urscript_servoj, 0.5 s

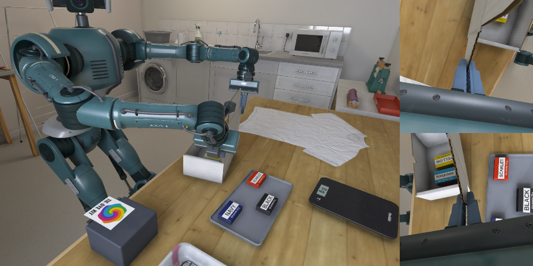R joints 80 29 -76 48 116 -80 -77, 616 -159 149, -1 64 -77, 100 2 0, 5. L joints 89 23 -83 55 96 -88 -57, 611 151 174, 1 -21 -98, -100 -2 -1, 3. Torso joints 343. Base. Camera 755 -752 506, -30 85 -44, 94 34 3
servoj([1.3884, 0.5121, -1.3307, 0.8376, 2.0240, -1.3904, -1.3488]) # right
rq_move(244) # right
servoj([1.5522, 0.4073, -1.4547, 0.9578, 1.6709, -1.5295, -1.0016]) # left
rq_move(248) # left
set_torso([0.343])
set_base([0.000, 0.000, 0.0000])

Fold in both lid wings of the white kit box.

servoj([1.3880, 0.5152, -1.3309, 0.8443, 2.0218, -1.3860, -1.3470]) # right
rq_move(251) # right
rq_move(246) # left
